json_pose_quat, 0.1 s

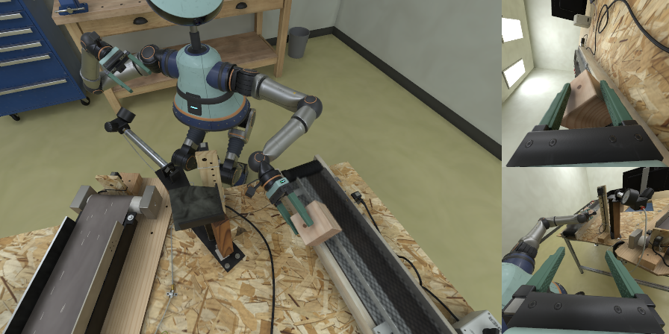R 316 -74 1025, 24 93 -26, 89 -32 -33, 80. L 556 595 889, 58 79 -19, 9 -29 -95, 58. Camera 851 547 1509, -56 -21 -80, -37 93 2
{"right": {"position": [0.316, -0.074, 1.025], "rotation": [0.451, -0.704, -0.370, -0.406], "gripper": 0.080}, "left": {"position": [0.556, 0.595, 0.889], "rotation": [0.576, -0.756, 0.148, -0.274], "gripper": 0.058}}

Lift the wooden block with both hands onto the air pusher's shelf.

{"right": {"position": [0.316, -0.073, 1.025]}, "left": {"position": [0.556, 0.596, 0.888], "rotation": [0.574, -0.757, 0.148, -0.274], "gripper": 0.057}}
